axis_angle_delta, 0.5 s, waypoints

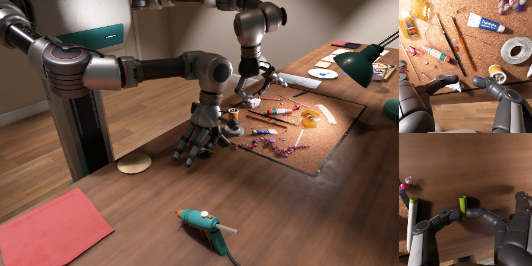R 650 -32 4, 0 -18 -98, -1 -98 18, 4, tips 0 -13 128, 23 94 136, 0 8 130, -23 94 137. L 656 230 83, 8 17 -98, -42 -89 -19, 23, tips 0 21 129, 23 -102 129, 0 -19 131, -23 -102 129. Camera 1077 -554 475, -55 65 -52, 77 64 -2

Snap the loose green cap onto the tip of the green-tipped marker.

right position: -1.0 -0.1 4.7; rotation: 0.98 -0.04 0.17 3.1; gripper: 0.0; thumb: 0.0 1.4 -0.9; index: 0.0 -1.1 0.7; middle: 0.0 -2.2 -1.5; ring: 0.0 -1.0 0.6
left position: 0.2 -2.0 0.1; gripper: 2.2; thumb: 0.0 0.0 0.0; index: 0.0 0.0 0.0; middle: 0.0 0.0 0.0; ring: 0.0 0.0 0.0
